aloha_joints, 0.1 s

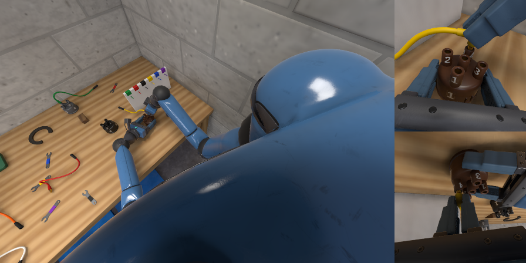R joints -8 15 107 15 -90 -23, 597 -79 92, 46 33 -82, -58 81 0, 11. L joints -12 10 83 62 -51 110, 592 -53 31, 48 -81 -33, -86 -51 0, 70. Torso joints 616. Base. Camera 77 -37 721, 35 -27 -90, -60 -80 0
[-0.213, 0.166, 1.448, 1.087, -0.895, 1.927, 0.74, -0.147, 0.263, 1.860, 0.264, -1.570, -0.397, 0.11, 0.616, 0.000, 0.000, 0.000]

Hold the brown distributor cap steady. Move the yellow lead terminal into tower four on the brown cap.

[-0.216, 0.172, 1.430, 1.079, -0.894, 1.921, 0.59, -0.147, 0.255, 1.818, 0.262, -1.533, -0.408, 0.00, 0.616, 0.000, 0.000, 0.000]
